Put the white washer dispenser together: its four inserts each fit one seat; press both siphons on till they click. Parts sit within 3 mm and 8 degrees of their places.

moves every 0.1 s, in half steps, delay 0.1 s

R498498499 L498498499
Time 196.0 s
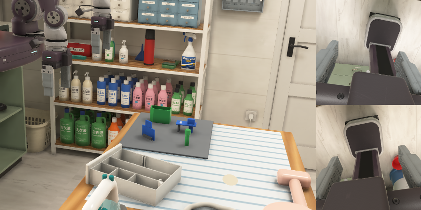C519 R424592545500600500473500404094e393472543 L448572621501600500473500404094e404462628

B501501503
B504503511
B507505523
B510507534
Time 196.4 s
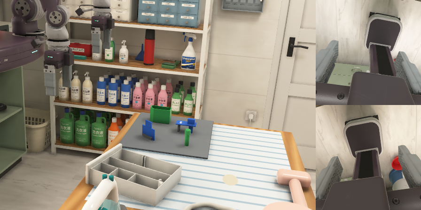C519 R426591547500600500475500403094e395472544 L448572623501600500475500403094e404462629

B513510544
B516513553
B519514560
B521516567
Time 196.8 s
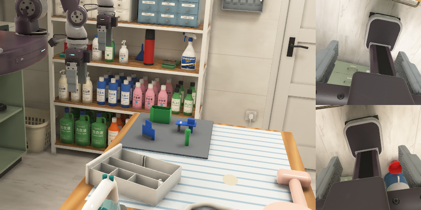C519 R439592562500600500490500401094e407472553 L450572641501600500489500401094e405462639

B522517572
B522518575
B523519577
L494498500 B523519577
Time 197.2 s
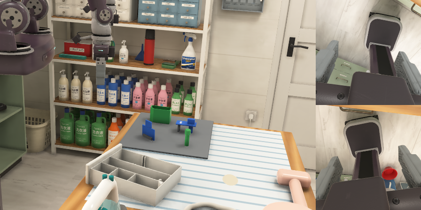C519 R455592588500600500512500401094e425472572 L448572667501600500512500401094e404462655

B522518574
B521516570
B520515565
B518514558
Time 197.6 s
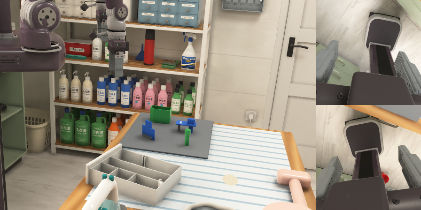C519 R464592618500600499534499406094e438472595 L439572693501600500534500406094e400462671

B515512550
B512509540
B509507530
B506504519
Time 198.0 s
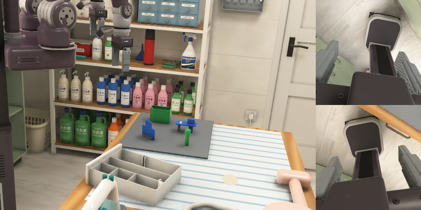C519 R466592637500600499547499412094e444472613 L430572709501600500547500412094e394462681

B503502508
hold
hold
hold
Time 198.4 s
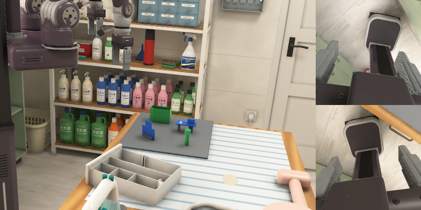C519 R466592640500600500550500413094e445472617 L429572711501600500549500413094e393462684

hold
hold
R505506487500510500497
R516514471500522500490
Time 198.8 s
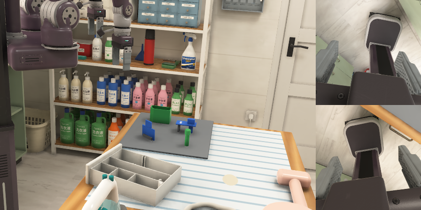C519 R466592640500600500549500413094e446472617 L429572711501600500549500413094e393462684

R526524455500534500500
R534534441500546500491
R543544429501556498500
R550548420501564498491
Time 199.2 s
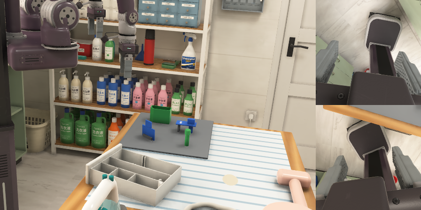C519 R473599629499600500521500402075e453476614 L429572711501600500549500413094e393462684

R551550414499568498500
R549550414499568498490
R551550414499568498500
R548548417498566499494
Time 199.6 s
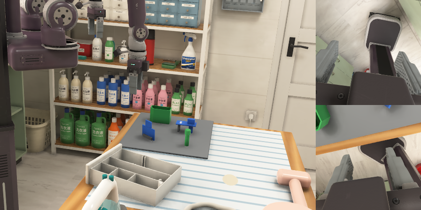C519 R485610611499600501469500405056e467484606 L429572711501600500549500413094e393462684

R543542429499558498500
R536536441499548498500
R526524457499534498500
R515514473499522498500
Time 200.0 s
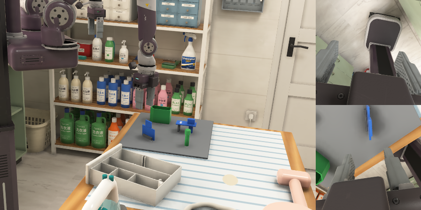C519 R494619596499600500434500425050e478494595 L429572710501600500549500413094e393462684

R507506487
R501500496500504500497
hold
R498498499
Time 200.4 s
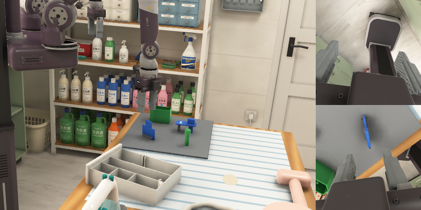C519 R496621594499600500428500430047e480496592 L429572710501600500549500413094e393462684

hold
hold
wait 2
R496496499
hold
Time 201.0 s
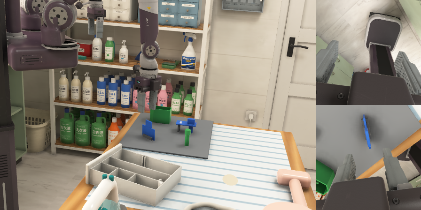C519 R496621594500600500428500430047e480496592 L429572710501600500549500413094e393462684

hold
hold
R503514495
R511528488
R514534487
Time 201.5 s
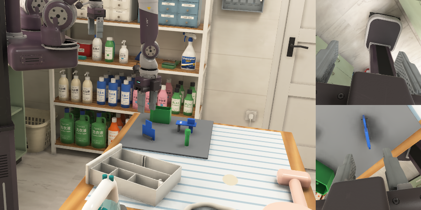C519 R496622593500600500428500430047e481497591 L429572710501600500549500413094e393462684

R511536488
R504534493
R499530496
R498528499
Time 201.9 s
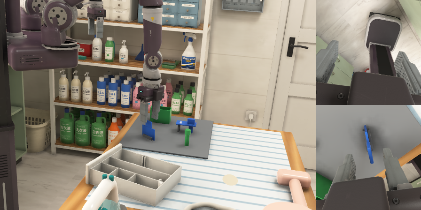C519 R499630591499600500428500430047e485505590 L429572710501600500549500413094e393462684

R498524499
R498512499
hold
hold
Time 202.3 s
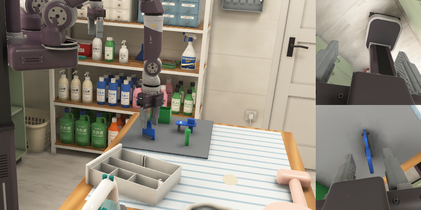C519 R499635591499600500428500430047e487510590 L429572710501600500549500413094e393462684

R498498499501500498460
R498498499501500498460
R498498499500500500467
hold
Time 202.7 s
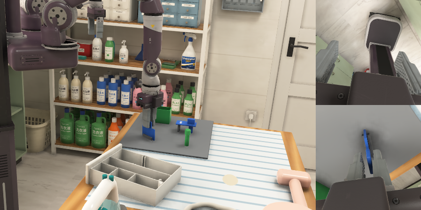C519 R499635591500600500428500430005e486510589 L429572710501600500549500413094e393462684

R498496499
R498482499
R498464501
R498442501
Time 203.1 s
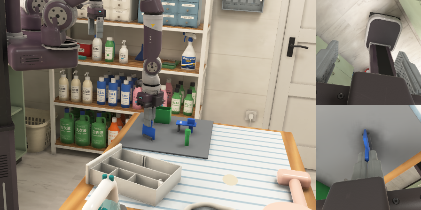C519 R499634591500600500428500430005e486508589 L429572710501600500549500413094e393462684

R498426499
R498416499
R497414495499502502500
R497428481499510502500
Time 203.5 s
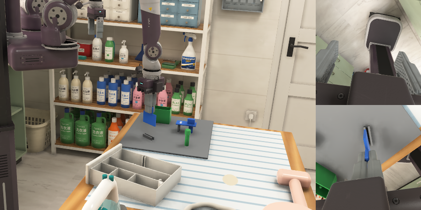C519 R499619591501600500428501430005e479494589 L429572710501600500549500413094e393462684

R494446461499522502500
R492468428500538500500
R490488396500554500500
R486498381499562502500
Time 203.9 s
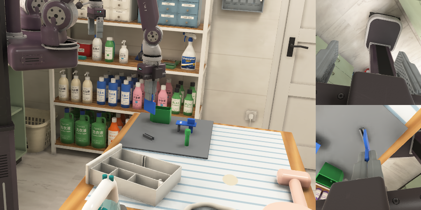C519 R498606582500600500417501444005e472484582 L429572711501600500549500413094e393462684

R484502378498564501500
R485502376498566499500
R484502378498564499500
R483502382498562501500
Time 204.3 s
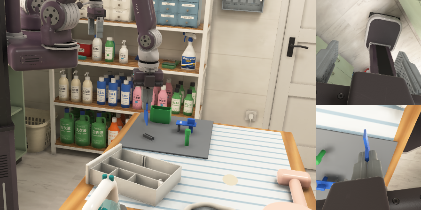C519 R495607555500600502401501489005e469485564 L429572710501600500549500413094e393462684

R486500387498560501500
R486500401498552501500
R490502419498542499500
R493506449498528499500
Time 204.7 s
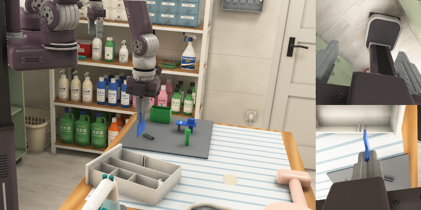C519 R492607531500600502406500533005e465489549 L429572710501600500549500413094e393462684

R495508472498516499500
R497504489
R499498498498502499500
R498498501
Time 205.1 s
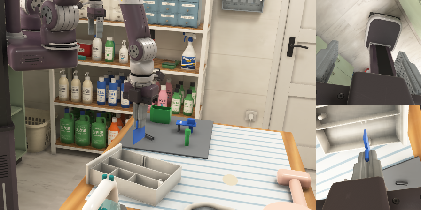C519 R491609523500600501411500546005e464491545 L429572710501600500549500413094e393462684

hold
R498500499
R500510500
R502522501
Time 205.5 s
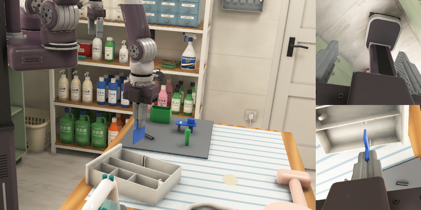C519 R491609523500600500411500546005e464491545 L429572710501600500549500413094e393462684

R501534502
R502538501
R499532502
R498522501
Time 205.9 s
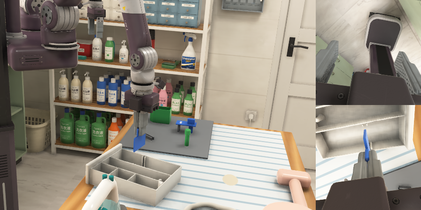C519 R492616522500600501411500546005e467497543 L429572710501600500549500413094e393462684

R498510501
hold
hold
hold
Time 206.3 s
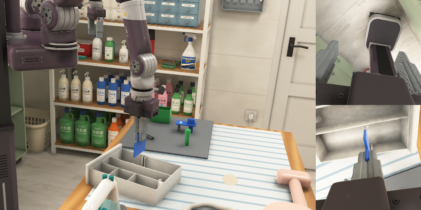C519 R492619523500600500411500546005e468500542 L429572710501600500549500413094e393462684

hold
R498510499499500502504
R498522499
R500526500
R498526501
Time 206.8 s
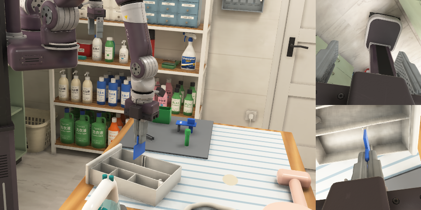C519 R492622522499600500411499546005e469502541 L429572710501600500549500413094e393462684

R498526501
R498526501
R498526501
R498524501
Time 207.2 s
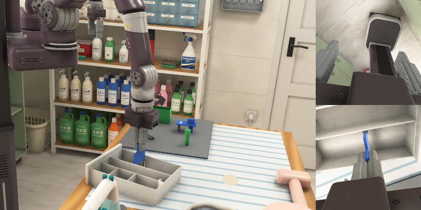C519 R492629522499600500411499546005e471508540 L429572710501600500549500413094e393462684

R496524501
R498522501
R498518501
R498512501
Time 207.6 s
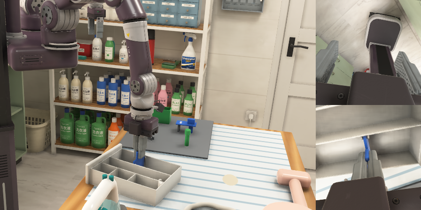C519 R492635522499600500411499546005e472513539 L429572710501600500549500413094e393462684

R498506501
hold
hold
hold
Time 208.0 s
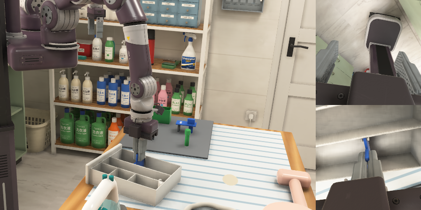C519 R492636522500600500411500546005e473515538 L429572710501600500549500413094e393462684

R498502501500500500514
R498502501500500500512
hold
R498496499
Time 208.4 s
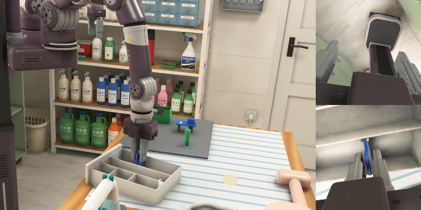C519 R492637522499600500411499546017e473515538 L429572710501600500549500413094e393462684

R498486499
R498470501
R498452501
R499434504
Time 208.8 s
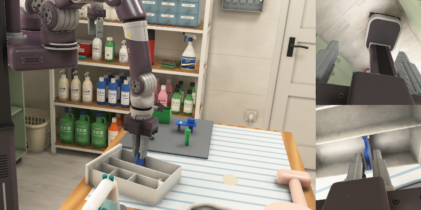C519 R492633522499600500411500546017e472512539 L429572710501600500549500413094e393462684

R505430514500494500503
R511442530500482500500
R522462557500466500504
R536484586502450501500
